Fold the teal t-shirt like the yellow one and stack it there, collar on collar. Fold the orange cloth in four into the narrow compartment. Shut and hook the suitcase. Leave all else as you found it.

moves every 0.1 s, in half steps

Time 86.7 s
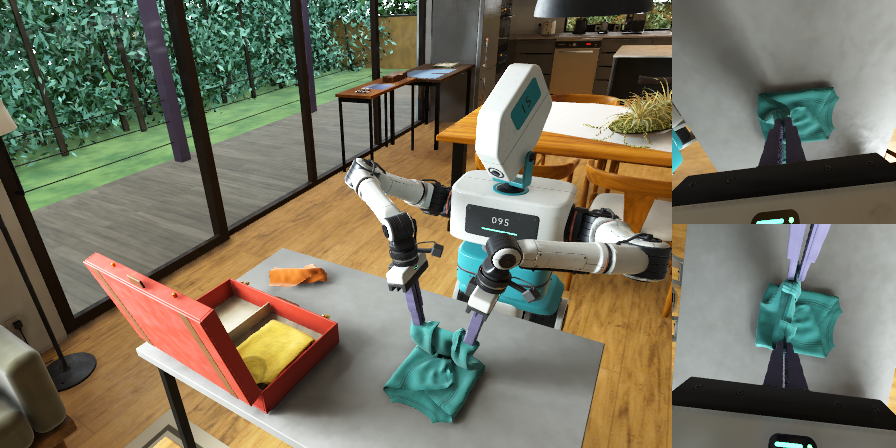C527 R538689482517598489444501417004e510617563 L565689463483598512443501418007e651633455

R498504497497500499500 L498504497
hold
hold
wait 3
R500498500
hold
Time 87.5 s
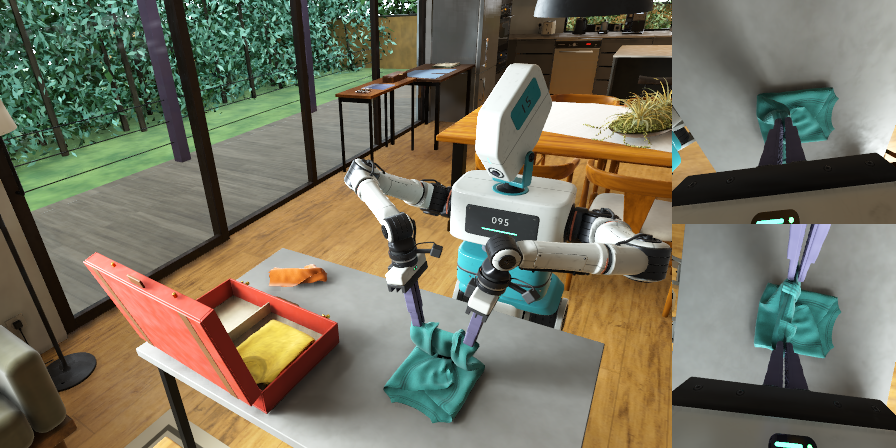C527 R538689482518598488444500417004e509617563 L565690463483598512443500418007e651633455

hold
hold
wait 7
R497506495501500502500 L496506493
R493514488 L490512485
R486522481 L484520479
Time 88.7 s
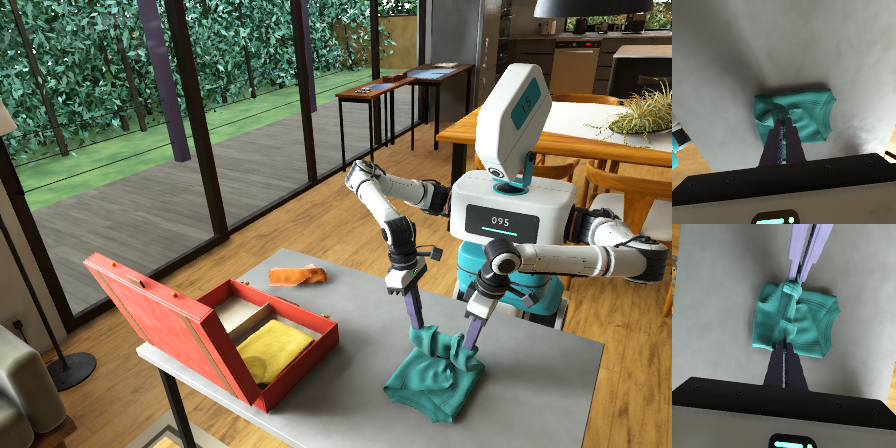C527 R537691480517598488444500417004e510618562 L564691460483598512443500418007e650634455

R478526476 L479524478
R475528475 L477526474
R477530474 L477528474
R477530474 L477530474
R475530475 L477532474
